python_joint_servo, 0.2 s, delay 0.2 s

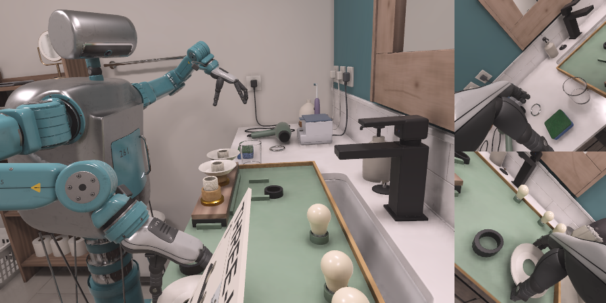R joints 98 101 -98 119 70 -47 25, 426 -469 34, 0 0 -100, 100 0 0, 96, tips 14 3 126, 21 117 118, 4 117 120. L joints 121 81 -81 129 -95 87 -132, 428 333 227, 0 0 -100, -100 0 0, 96, tips 15 12 123, 21 -106 124, 4 -106 125. Torso joints 256. Base. Camera 567 -836 368, -14 95 -28, 99 11 -9
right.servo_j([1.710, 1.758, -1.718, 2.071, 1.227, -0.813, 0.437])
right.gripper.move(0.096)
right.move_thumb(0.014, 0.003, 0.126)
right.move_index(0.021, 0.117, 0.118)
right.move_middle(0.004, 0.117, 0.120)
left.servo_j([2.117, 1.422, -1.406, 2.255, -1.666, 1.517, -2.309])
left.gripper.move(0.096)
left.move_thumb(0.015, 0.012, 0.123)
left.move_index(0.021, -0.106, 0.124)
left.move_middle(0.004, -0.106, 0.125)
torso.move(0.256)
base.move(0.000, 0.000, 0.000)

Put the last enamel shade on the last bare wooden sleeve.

right.servo_j([1.763, 1.757, -1.562, 2.152, 1.296, -1.016, 0.488])
right.gripper.move(0.084)
right.move_thumb(0.014, 0.014, 0.127)
right.move_index(0.021, 0.112, 0.121)
right.move_middle(0.004, 0.113, 0.122)
left.servo_j([2.116, 1.422, -1.406, 2.254, -1.666, 1.516, -2.310])
